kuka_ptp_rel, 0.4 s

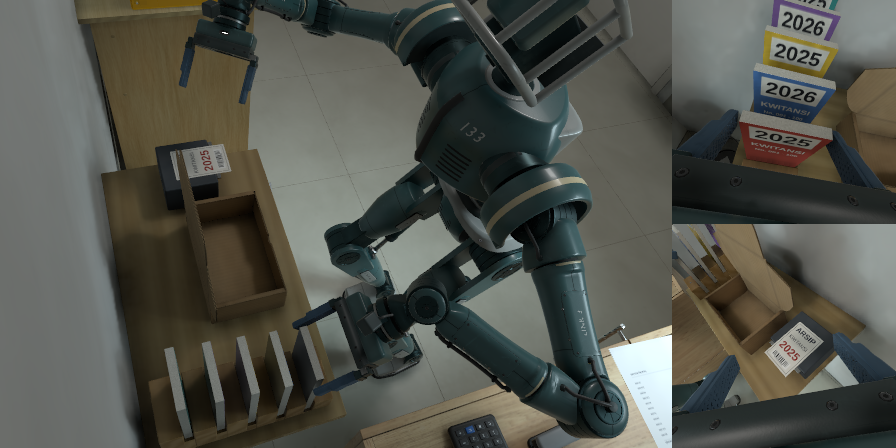R joints 46 53 -18 104 -88 82 -24, 510 -238 223, 40 65 -65, 85 -53 0, 110. L joints 25 77 -24 136 -141 66 57, 474 314 171, 82 0 -57, 0 -100 0, 103. Torso joints 349. Base. Camera 667 561 1036, -30 -46 -84, -93 32 16

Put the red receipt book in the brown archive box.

R: PTP_REL {A1 0.03, A2 -0.03, A3 -0.03, A4 -0.05, A5 -0.02, A6 0.01, A7 -0.01}
L: PTP_REL {A1 -0.54, A2 0.30, A3 0.11, A4 0.23, A5 -0.74, A6 -0.51, A7 0.58}
L: GRIP(84.7)
